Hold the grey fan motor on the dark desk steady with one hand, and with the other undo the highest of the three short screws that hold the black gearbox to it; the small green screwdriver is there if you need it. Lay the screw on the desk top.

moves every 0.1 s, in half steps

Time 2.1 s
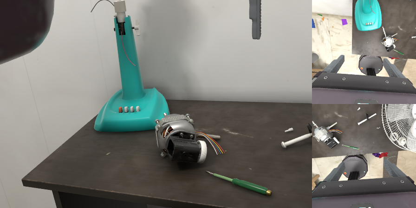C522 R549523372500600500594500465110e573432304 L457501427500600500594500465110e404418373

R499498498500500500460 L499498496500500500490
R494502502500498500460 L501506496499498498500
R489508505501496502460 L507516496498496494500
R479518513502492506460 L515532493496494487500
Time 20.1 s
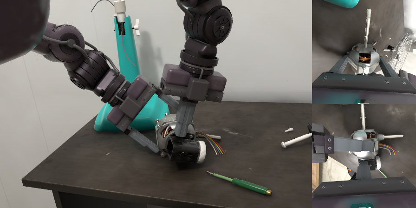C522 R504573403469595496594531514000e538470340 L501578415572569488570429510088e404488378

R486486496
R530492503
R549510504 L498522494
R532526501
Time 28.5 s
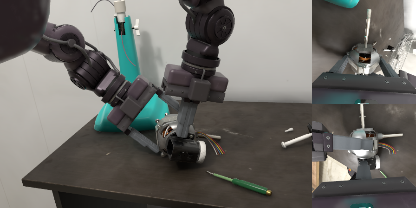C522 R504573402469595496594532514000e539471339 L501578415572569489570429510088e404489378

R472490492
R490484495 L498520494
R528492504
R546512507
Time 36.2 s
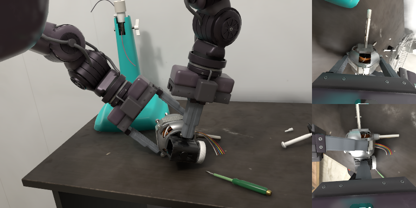C522 R508574403468595495593533515000e539471339 L501578415572569489570429510088e404489378

R470506492 L498520494
R459502490
R457500488
R467490489e497490503
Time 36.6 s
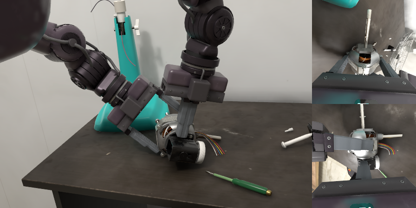C522 R504573402469595496594531514000e540471339 L501578415571569488570429509089e404489378

R481482493
R500484500
hold
R501498497 L496520495
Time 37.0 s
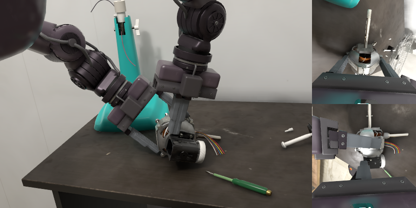C522 R501570401468595495594532515000e540468339 L501578415571569488570429510088e404489378

hold
R504500501
R526508504
R542518508
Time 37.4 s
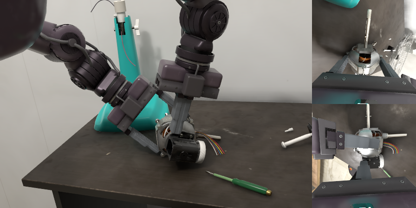C522 R504571402468595495593532515000e540469339 L501578415571569488570429510088e404489378

R528526504
R502526499
R484512495
R472506492
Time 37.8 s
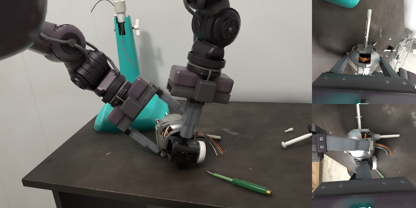C522 R507574402468595495593532515000e539471339 L501578415571569489570429510088e404489378

R462502491 L498520494
R457498488
R465488490
R483482493
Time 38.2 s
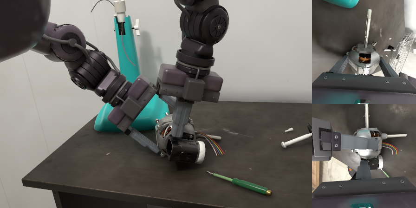C522 R502572401468595495594532515000e540470339 L501578415571569488570429510089e404489378

R502482499
R504492499 L496518495
hold
hold
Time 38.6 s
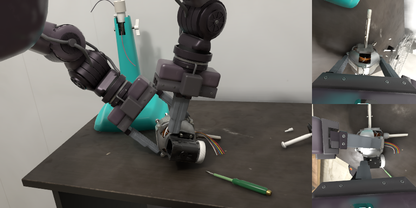C522 R502570401468595495593532515000e540469339 L501578415571569488570429510088e404489378

hold
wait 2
R501500496
hold
hold
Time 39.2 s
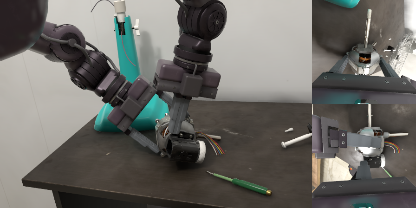C522 R502570401468595495593532515000e541469339 L501578415571569488570429510088e404489378

hold
R525510505
R545522509
R531526505
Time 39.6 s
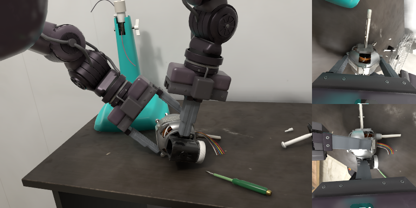C522 R507573402468595495593532515000e540470339 L501578415571569488570429510088e404489378

R502524499
R484512495
R470506492
R459502490 L498518494
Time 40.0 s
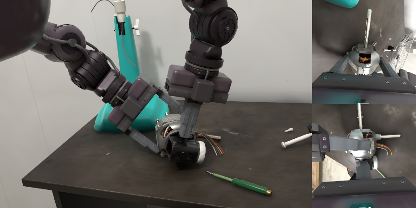C522 R506573402469595496594531514000e539471339 L501578415571569488570429510088e404489378

R457500488
R465490490e496490501
R483482493
R500482500
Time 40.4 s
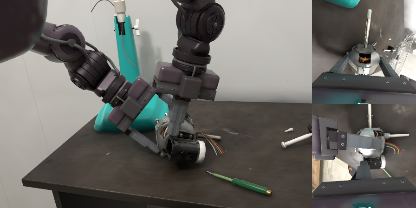C522 R501571402468595495594532515000e540469339 L501578415571569489570429511088e404489378

L496518495
hold
hold
R524510503
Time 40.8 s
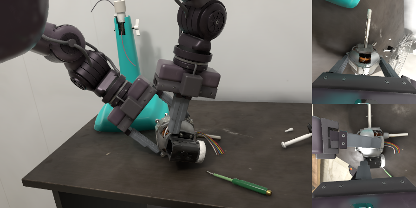C522 R502570401468595495593532515000e540468339 L501578415572569489570429511088e404489378

R544520507
R533526505
R504526499
R484512495
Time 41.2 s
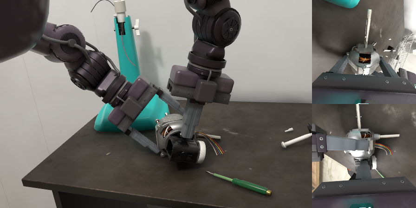C522 R508574403468595495593532515000e539471339 L501578415572569489570429510089e404489378

R470506492
R461502489 L498518494
R457500488 Le515500500
R467490489
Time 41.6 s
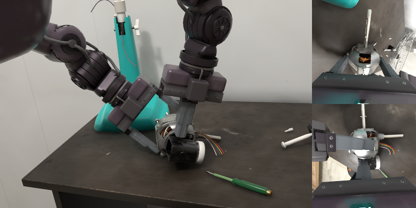C522 R504573402469595496594531514000e540470339 L501578415571569488570429509089e404488378

R479480492
R499484498
R504492499 L496518493
hold
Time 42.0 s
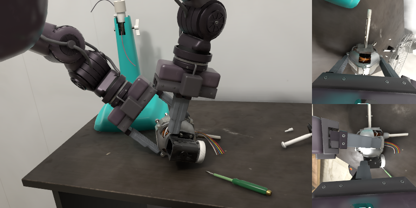C522 R502570401468595495593532515000e540469339 L502578415572569489570429510088e404488378

hold
R513504500500500500514
R524508503
R524508503
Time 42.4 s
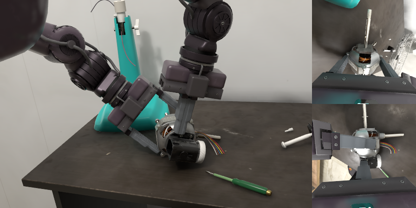C522 R505571402468595495593532515000e540469339 L502578415572569489570429510088e404488378

R518506503
R508506500
R501506497
R497512497
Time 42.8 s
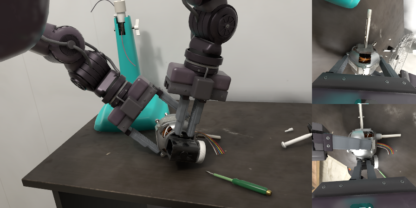C522 R506573402468595495593532515014e540470339 L502578416572569489570429511088e404488378

R495516497
hold
R499502498 L496518493
R501500497500500500486
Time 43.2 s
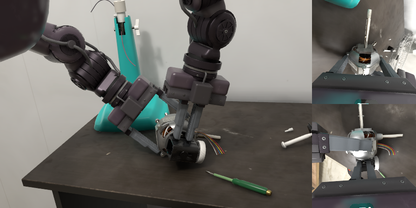C522 R506575402468595495593532515014e539472339 L502578416572569489570429511088e404488378

hold
hold
hold
R502500499
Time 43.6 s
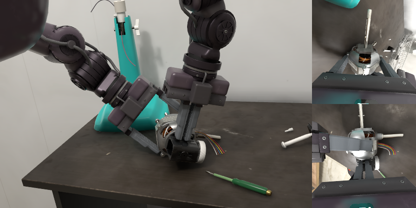C522 R506575402468595495593532515006e539472339 L502578416572569489570429511088e404488378

hold
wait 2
R501500497
R503500495
R501500491
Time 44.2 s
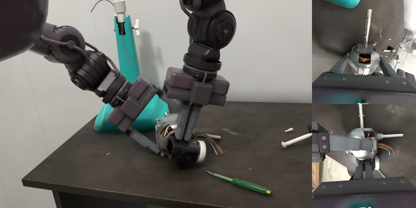C522 R506575402468595495593532515006e539472339 L502578416572569489570429511088e404488378

R503500491
hold
hold
R502498499
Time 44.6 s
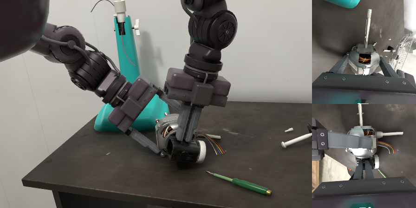C522 R506575401468595495593532515006e540471339 L502578416572569489570429511088e404488378

R499500504500500500510
R497500505500500500507
hold
hold
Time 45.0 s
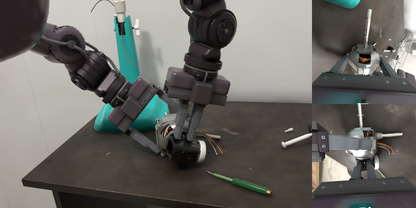C522 R506575402468595495594532515016e539472339 L502578416572569489570429511088e404488378

hold
R501500496
R501498496
R504490499
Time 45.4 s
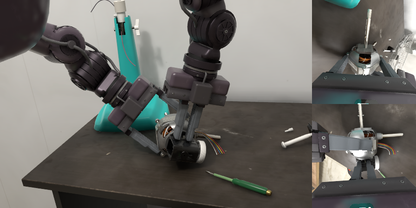C522 R506574402468595495593532515013e539472339 L502578416572569489569429511088e404488378

R506484500
R510488499
R512498498
R510502499
